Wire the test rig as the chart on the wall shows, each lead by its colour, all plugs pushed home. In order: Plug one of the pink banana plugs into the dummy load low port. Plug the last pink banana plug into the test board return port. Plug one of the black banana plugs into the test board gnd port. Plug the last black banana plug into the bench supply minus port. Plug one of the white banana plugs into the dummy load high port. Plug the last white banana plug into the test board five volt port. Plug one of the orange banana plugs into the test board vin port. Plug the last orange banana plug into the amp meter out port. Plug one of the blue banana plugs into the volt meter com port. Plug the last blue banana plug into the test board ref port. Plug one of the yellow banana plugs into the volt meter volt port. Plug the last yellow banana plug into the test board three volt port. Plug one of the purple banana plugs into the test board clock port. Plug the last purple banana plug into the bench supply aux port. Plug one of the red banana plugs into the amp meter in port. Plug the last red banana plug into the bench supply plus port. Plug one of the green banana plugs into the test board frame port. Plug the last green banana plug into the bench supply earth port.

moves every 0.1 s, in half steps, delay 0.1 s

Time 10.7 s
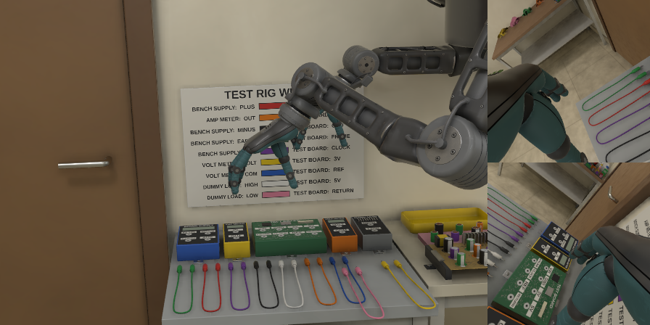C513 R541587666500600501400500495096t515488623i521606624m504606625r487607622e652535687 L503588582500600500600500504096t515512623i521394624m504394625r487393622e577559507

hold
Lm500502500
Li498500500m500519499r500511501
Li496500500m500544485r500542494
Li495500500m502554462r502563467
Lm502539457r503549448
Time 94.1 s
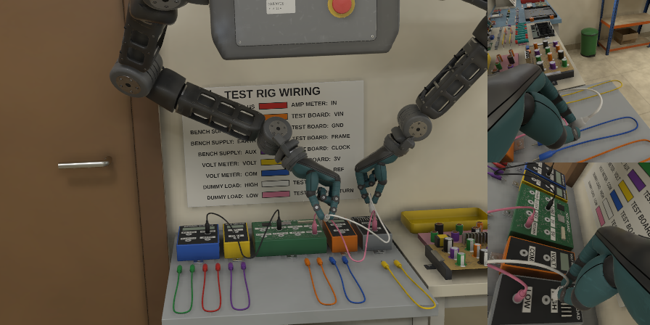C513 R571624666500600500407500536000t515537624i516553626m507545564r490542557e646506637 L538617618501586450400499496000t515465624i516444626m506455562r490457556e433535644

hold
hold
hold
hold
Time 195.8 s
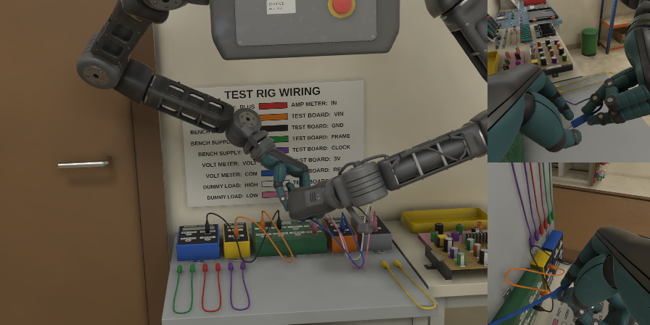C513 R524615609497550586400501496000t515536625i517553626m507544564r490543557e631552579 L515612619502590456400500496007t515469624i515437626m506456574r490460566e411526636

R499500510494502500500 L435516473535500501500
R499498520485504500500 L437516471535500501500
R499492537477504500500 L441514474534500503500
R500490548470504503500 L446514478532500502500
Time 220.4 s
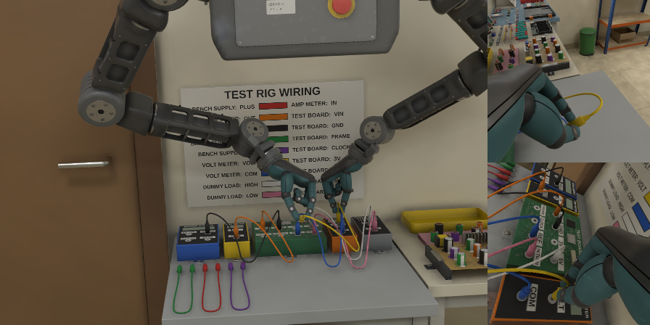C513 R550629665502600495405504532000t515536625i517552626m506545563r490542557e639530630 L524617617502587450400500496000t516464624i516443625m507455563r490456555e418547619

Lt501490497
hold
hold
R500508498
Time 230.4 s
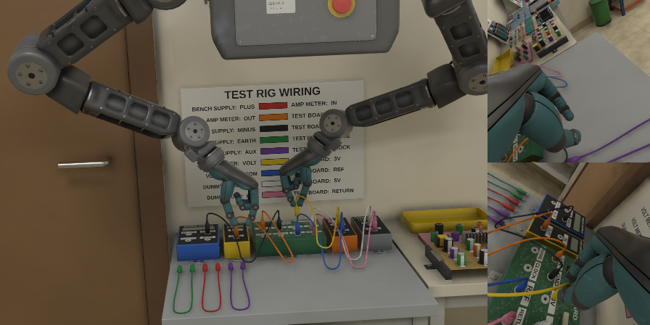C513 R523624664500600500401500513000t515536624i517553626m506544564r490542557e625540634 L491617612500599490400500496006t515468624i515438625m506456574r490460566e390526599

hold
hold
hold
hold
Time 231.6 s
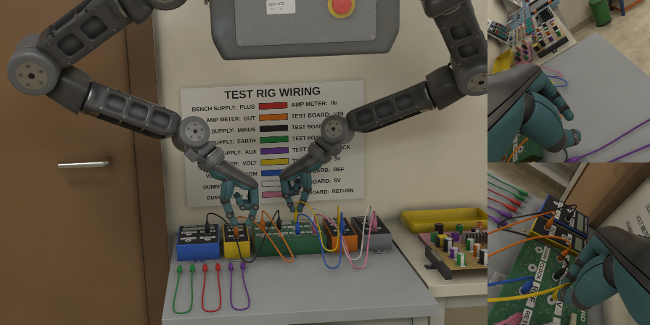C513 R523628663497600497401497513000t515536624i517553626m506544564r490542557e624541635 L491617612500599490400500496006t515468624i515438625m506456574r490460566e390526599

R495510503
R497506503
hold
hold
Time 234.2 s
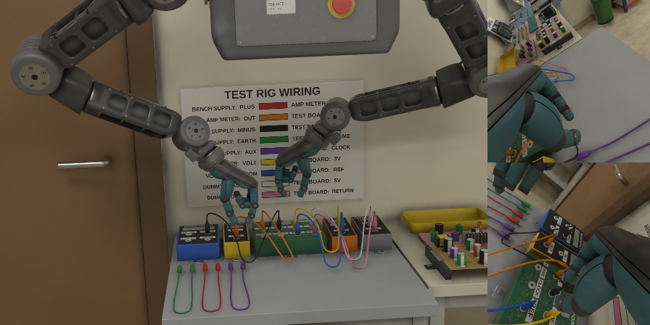C513 R520614650498599517400497509014t515527625i515567626m507544574r490540566e631544622 L490618619500600492400500496006t515468624i515438625m506456574r490460566e391527602

R480498394538496497500 L498510524504500499500
R482498394538494497500 L498512522
R482498392538494497500 L499514520504500501500
R484498395538494495500e484526409 L499514520
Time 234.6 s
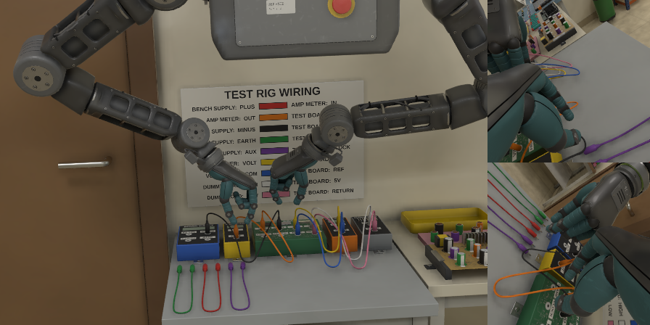C513 R516612629499591542400496505014t515527625i515567626m507544574r490540566e629553602 L490621624501600494400500496006t515468624i515438625m506456574r490460566e392528603

R482500394538494495500e481520414 L498518516
R479500397538494497500e476518417 L498520514502500500500
R470500399538494497500e464520423 L501522513504500499500
R456500408538494497500e449524435 L499522510
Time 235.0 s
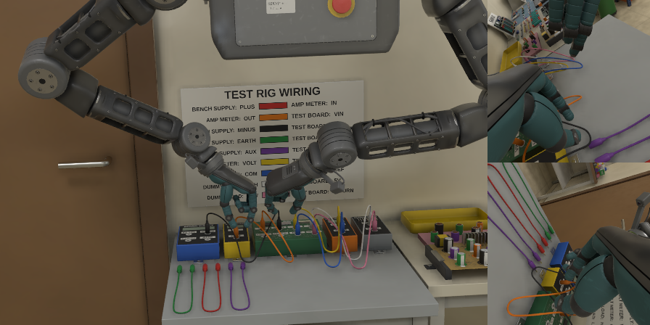C513 R512612607499577564400498501014t515527625i515567626m507544574r490540566e624557584 L490624628500600496400500496006t515468624i515438625m506456574r490460566e394529605

R430500434538494497500e424532451 L498524510504500501500
R412506463536494497500e407536468 L498524508
R417522487532496498500e408530487 L499522504
R436538500523496498500 L499520504502498499500
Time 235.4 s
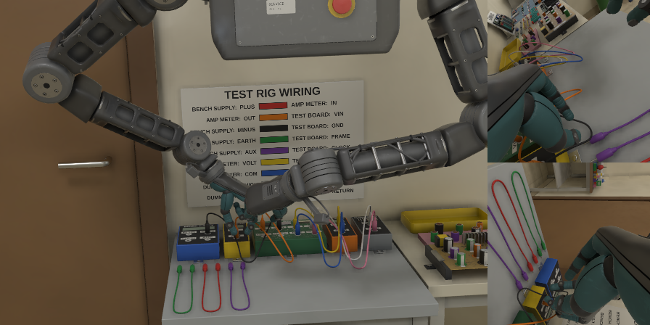C513 R497612596497557582400500497014t515527625i515567626m507544574r490540566e607563577 L490629630500600498400500496006t515468624i515438625m506456574r490460566e396532606

R465540508513498499500 L501514504
R488534507 L501510502502500500500
R501520504
hold
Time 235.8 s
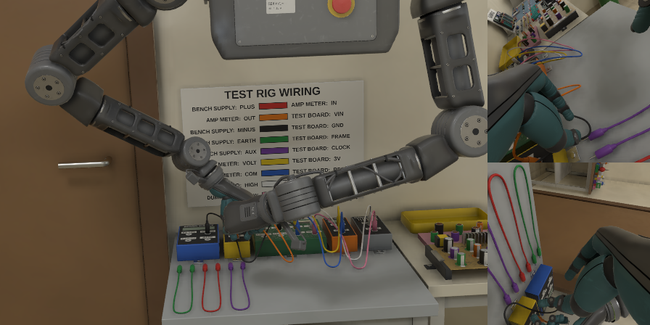C513 R491619597497550586400501496014t515527625i515567626m507544574r490540566e600565578 L490632630500600499400500496006t515468624i515438625m506456574r490460566e396533606

hold
R500500502
hold
hold
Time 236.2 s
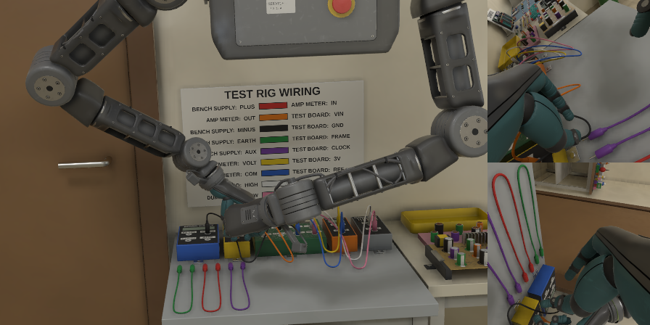C513 R491619597497550586400501496014t515527625i515567626m507544574r490540566e600565578 L490632630500600499400500496006t515468624i515438625m506456574r490460566e396533606

L504520468500510500500
L509540440502518500500
L509556449502514500500
L503560482
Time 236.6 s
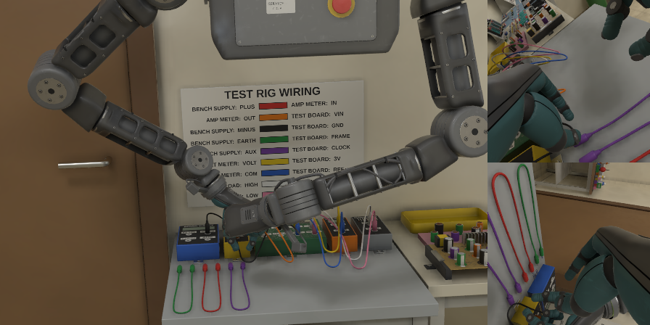C513 R491619597497551586400501496014t515527625i515567626m507544574r490540566e600565578 L491639622500600500400500504006t515468624i515438625m506456574r490460566e399536605

L499550504
L499534510
L500518516
L501508527
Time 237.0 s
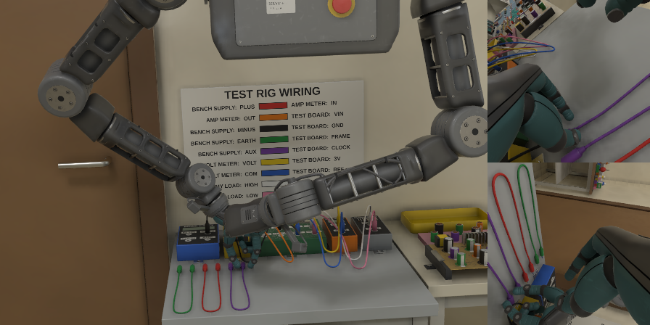C513 R491619597497551586400501496014t515527625i515567626m507544574r490540566e600565578 L491647623500600500400500504006t515468624i515438625m506456574r490460566e403539607

L502502533
L503500530
L500504516
L499508504
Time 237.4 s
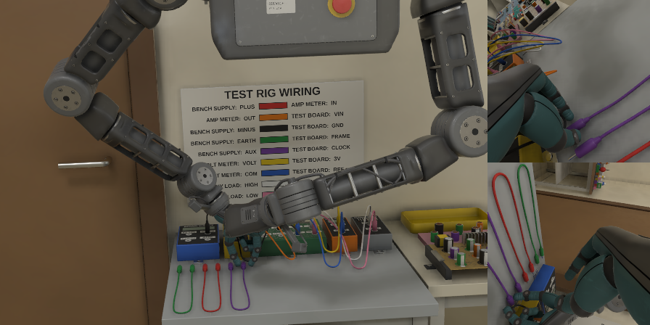C513 R491619597497550586400501496014t515527625i515567626m507544574r490540566e600565578 L491648629500600501400500504006t515468624i515438625m506456574r490460566e404539611

hold
Li500499500
hold
Li500498501
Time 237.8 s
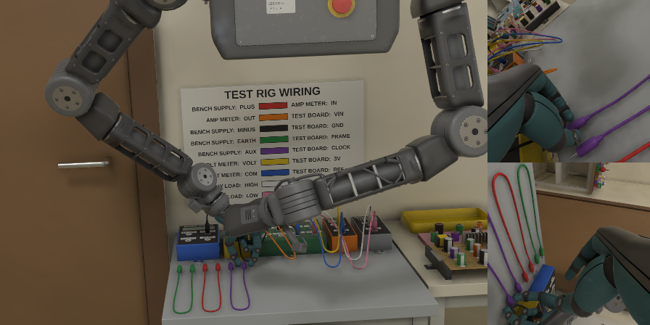C513 R491619597497551586400501496014t515527625i515567626m507544574r490540566e600565578 L491648629500600501400500504006t515468624i516439625m506456574r490460566e404539611

hold
hold
hold
Li499497500
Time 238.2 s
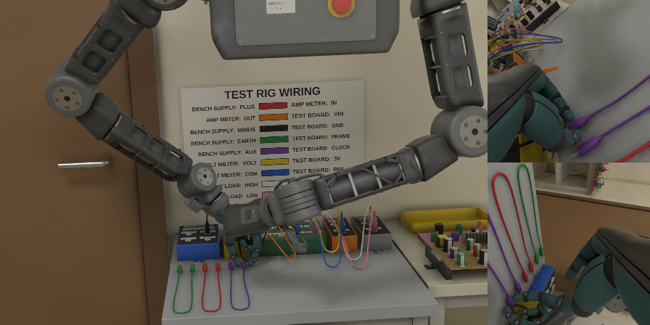C513 R491619597497550586400501496014t515527625i515567626m507544574r490540566e600565578 L491648629500600501400500504006t515468624i516439625m506456574r490460566e404539611

Li499499500
Lt500496500i500504500
Li500503500
Lt500496500i500504500
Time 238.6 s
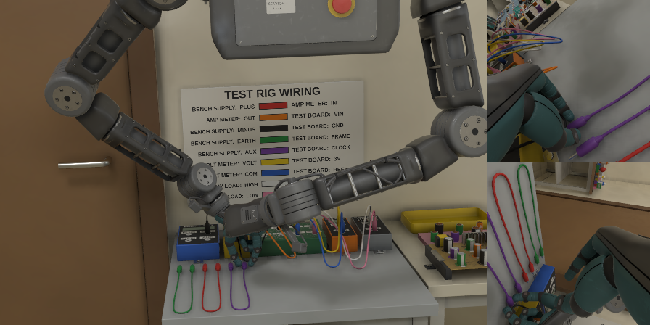C513 R491619597497551586400501496014t515527625i515567626m507544574r490540566e600565578 L492648629500600501400500504002t515466624i516440625m506456574r490460566e404539611

Lt500496500i500505500
Lt500501500i500503500
L496506499t501495499i501506498m500500499
Lt501490497i502510496m500500497r500500497
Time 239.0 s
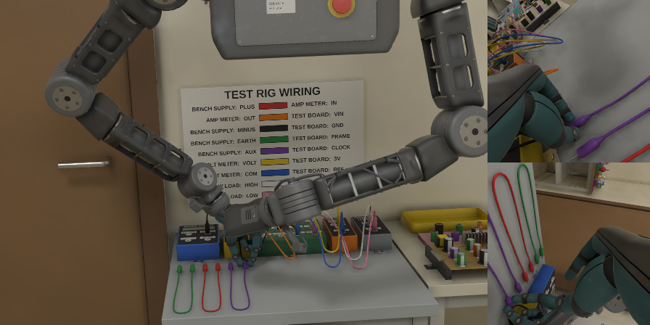C513 R491619597497551586400501496014t515527625i515567626m507544574r490540566e600565578 L492648629501600501400501504001t515465624i516442626m506456574r490460566e404539611

Lt501488497i502512496
R500500500 L496502491m500500497r500500497
R501502502 L495496480m500500497r500500497
R501504504 L495488470494500500500m500500497
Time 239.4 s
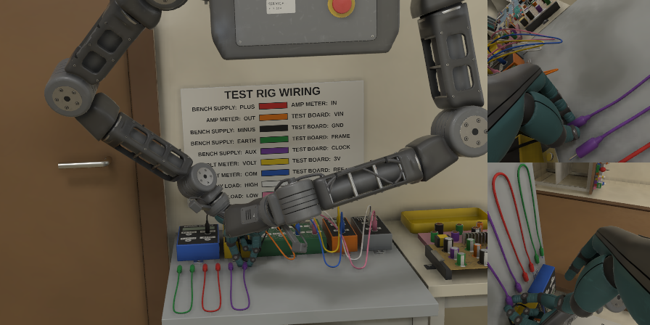C513 R491619597497550586400501496014t515527625i515567626m507544574r490540566e600565578 L491648628500600501400500504000t515464625i516443626m506456570r490460562e404539610

R502504507 L498478467485498500500m500500497r500500497
R502504509 L499468473477496500500
R502504509 L501462480471496499500m500500497r500499497
R502504509502500500500 L502458486467494500500e492480523
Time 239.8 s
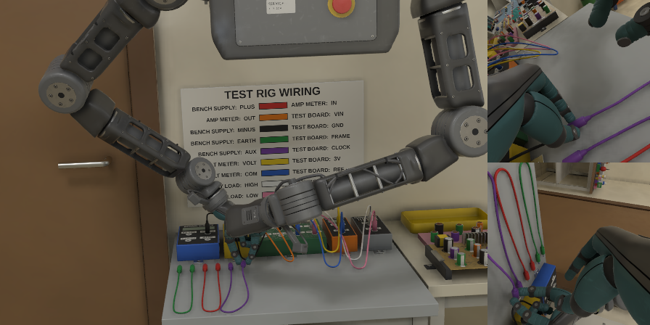C513 R491620599497550586400501496014t515527625i515567626m507544574r490540566e601565579 L491642621500599486400501502000t515464625i516443626m507456567r490459558e401536610

R502504509 L502456490465494499500m500500497r500499498
R504504509 L503456488465494499500
R502504507 L503456488465496499500m500499497r500499499
R502504507 L503462488469496500500
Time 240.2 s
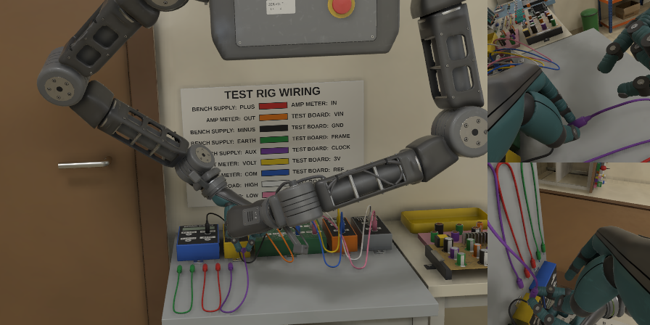C513 R492621600497550587400501496014t515527625i515567626m507544574r490540566e601565580 L491632618501592462400501498000t515464625i516443626m507455564r490458556e400533614

R500504506 L504468493473496499500
R501502504 L501480494484498500500
L500492498
L500498500498500500500
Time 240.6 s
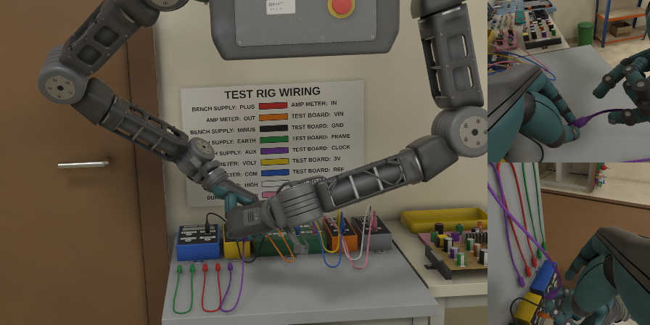C513 R492621601497550587400501496014t515527625i515567626m507544574r490540566e601565580 L492627616502587451400500496000t515464625i516443626m507455562r490458556e400533614

hold
hold
R499502504t500502500i500498500
R496514524t500506500i500494500
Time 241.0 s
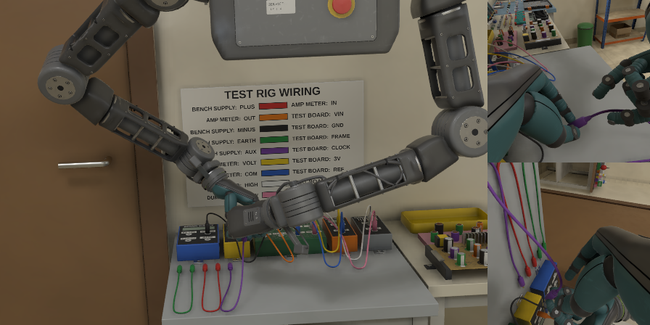C513 R492622602497550587400501496013t515527625i515567626m507544574r490540566e601565580 L492627616502587450400501496000t515464625i516443626m507455562r490458556e400533614

R493526544
R494520538t500506500i501494500
R497508514t500505500i501494500
Rt500505500i501494500
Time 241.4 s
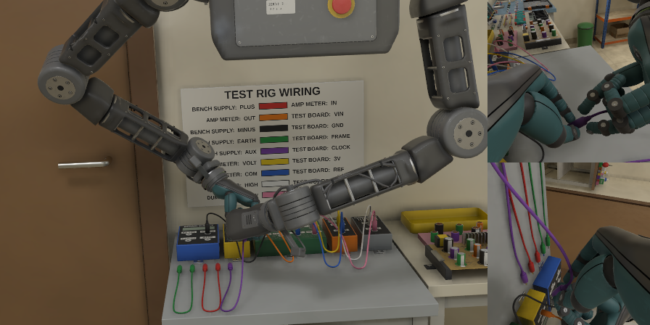C513 R491625608497550587400501496002t515534625i516559626m507544574r490540566e600566583 L492627616502587450400501496000t515464625i516443626m507455562r490458556e400533614

Rt500505500i501494500
Ri501494499
Rt500504498
Rt501508497i501492497m500500497r500500497
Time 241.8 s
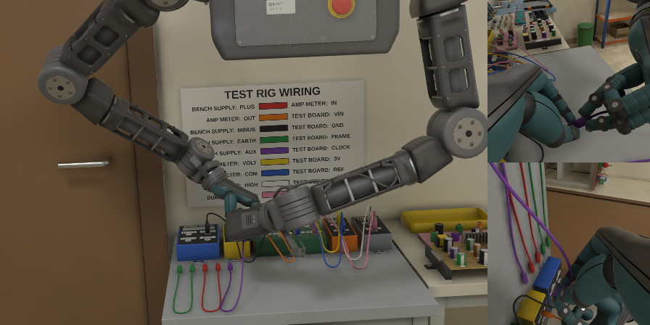C513 R491625608497550587400501496000t515536625i517555626m507544574r490540566e599566583 L492627616502587450400501496000t514464625i516443626m507455562r490458556e400533614

hold
Rt500509498i501491497m500500497r500500497
Rm500500497r500500497
Rm500500497r500500497
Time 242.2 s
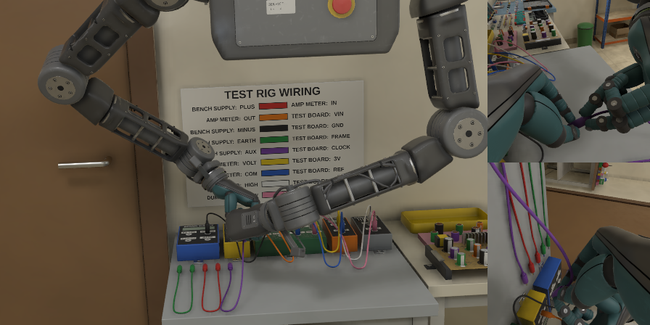C513 R491625608497550587400501496000t515537625i516555626m507544570r490540562e599566583 L492627616502587450400501496000t514464625i516443626m507455562r490458556e400533614

Rt501510497i502490497m500500497r500500497
Rt501509497
Rt501505498i501495498m499500500r500500501
Rt500496499i499505499m500500504r500500504
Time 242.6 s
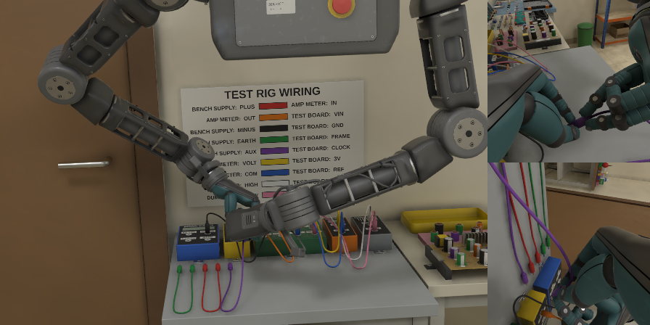C513 R491625608497550587400501496000t515537625i517555626m506544568r490540560e599566583 L492627616502587450400501496000t514464625i516443626m507455562r490458556e400533614

Rt500490499i498511499m500500506r500500506
Rt500490500i499512500m500500502r500500505
Rm500500502
Ri500503500m500500502
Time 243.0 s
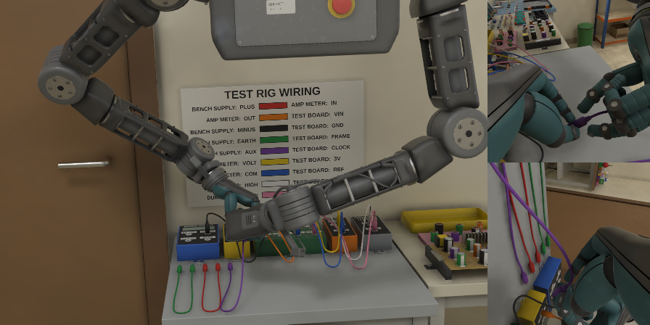C513 R491625608497550587400501496013t515528624i515566626m506544572r490540566e599566583 L492627616502587450400501496000t514464625i516443626m507455562r490458556e400533614

Rm500500502
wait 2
R500498498
R501492488
R500486475
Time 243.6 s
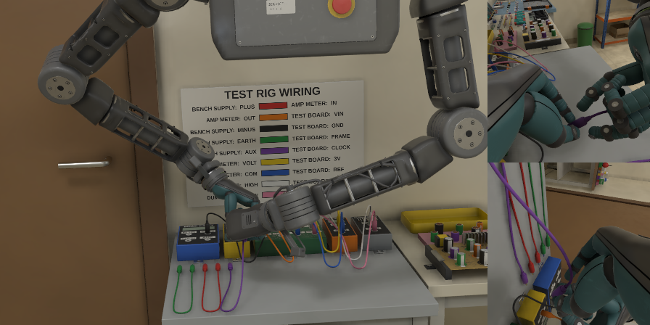C513 R491625607497550587400501496014t515526624i516567625m506544574r490540566e600566583 L492627616502587450400501496000t514464625i516443626m507455562r490458556e400533614

R500484467
R502484469
R501490482
R501496494 L500500500
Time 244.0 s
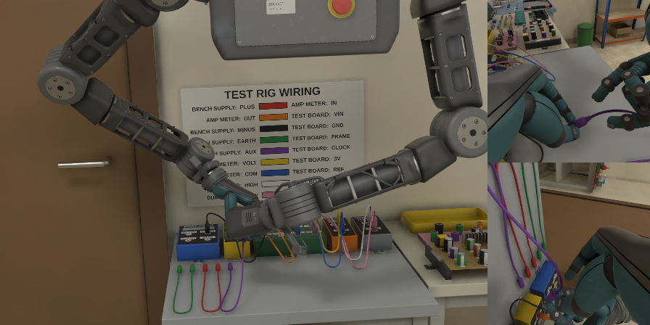C513 R491621601497550587400501496014t515526624i516567625m506544574r490540566e600566580 L492627616502587450400501496000t514464625i516443626m507455562r490458556e400533614

hold
hold
R499514527t500505500i500496500
R498526549
R499522543t500505500i500495500
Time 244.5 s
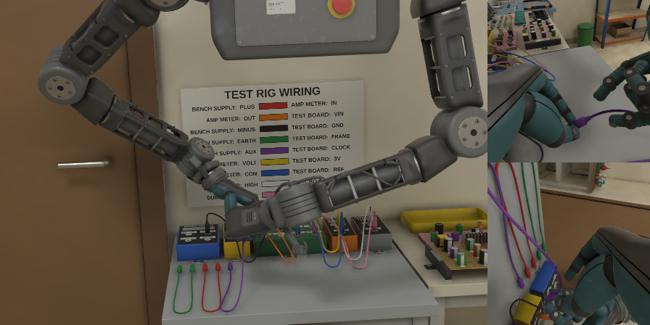C513 R491623604497550587400501496010t515529624i516565625m506544574r490540566e600566582 L492627616502587450400501496000t514464625i516443626m507455562r490458556e400533614

Rt500505500i500495500
Rt500504500i500495500
Rt500504500i501495500
Rt500504500i501495500
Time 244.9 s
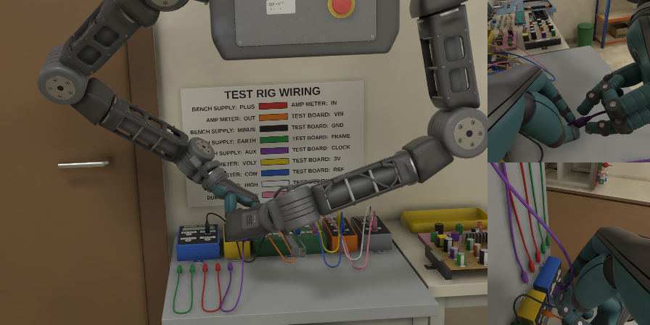C513 R491625608497550587400501496002t515534624i516559626m506544574r490540566e600566583 L492627616502587450400501496000t514464625i516443626m507455562r490458556e400533614

Rt500505500i501495500
Rt500503500i499500500
Rt500504498i500495498r500500499
Rt500507497i501491496m500500497r500500497
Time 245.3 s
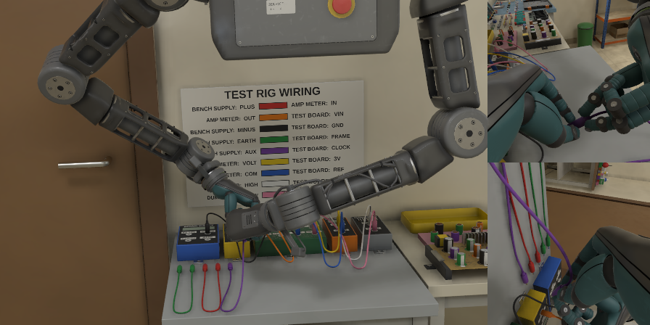C513 R491625608497550587400501496000t515537625i516557626m506544574r490540566e600566583 L492627616502587450400501496000t514464625i516443626m507455562r490458556e400533614

hold
Ri501492498m500500497r500500497
Rm500500497r500500497
Rm500500497r500500497 Lt501492497i501508497r500499500
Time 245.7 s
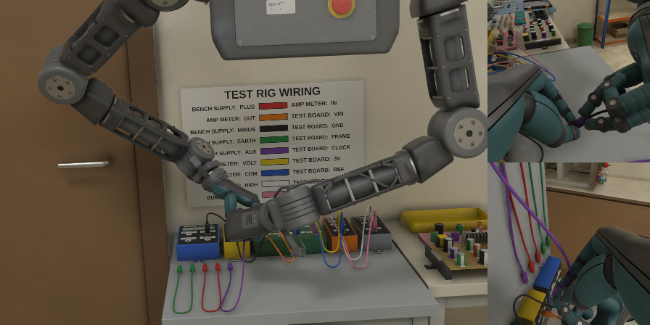C513 R491625608497550587400501496000t515538624i516555626m506544571r490540562e600566583 L492627616502587450400501496000t515464625i516443626m507455562r490458556e400533614

Rm500500497r500501497 Lt501497499i501503499r500499500
Lt500501500i500499500r500501500
Rm500500497 Lt500503500i500497500r500501500
Rr500501499 Lt500505500i499496500
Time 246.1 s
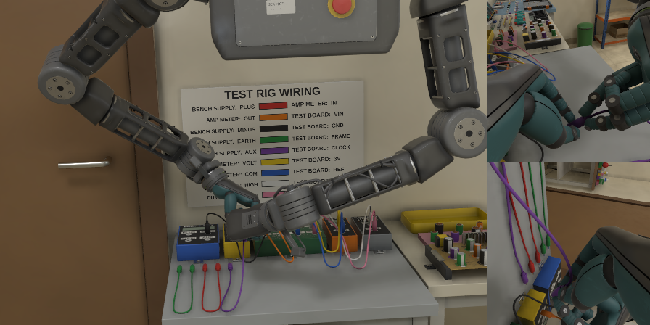C513 R491625608497550587400501496000t515537624i516555626m506544567r490541559e600566583 L492627616502587450400501496002t514465625i516441626m507455562r490458556e400533614

Rt501508498i502492497m500500498
Lm500500501
Ri501492497m500501498r499501498 Lm500500502r500501505
Lt501500500m500502507r500502506
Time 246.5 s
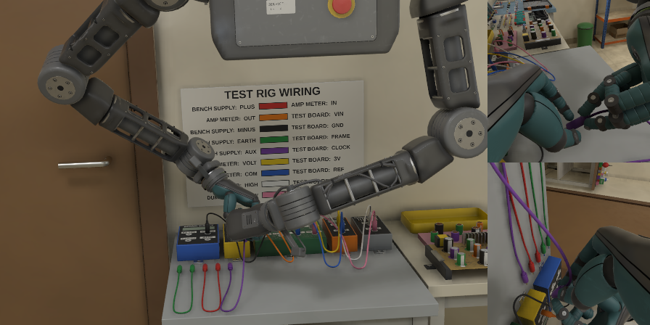C513 R491625608497550587400501496000t515537624i517554625m507544565r490542558e600566583 L492627616502587450400501496008t514469624i515438626m507455563r490458557e400533614

Lm500503506r500502506
R499498496498500501500 L500498500m500501506r500500505
R501486480489500501500 L500492502502500500500m500500505
R503476464482500499500e519494490 L497486503508500502500t500499500m499499504r500500502
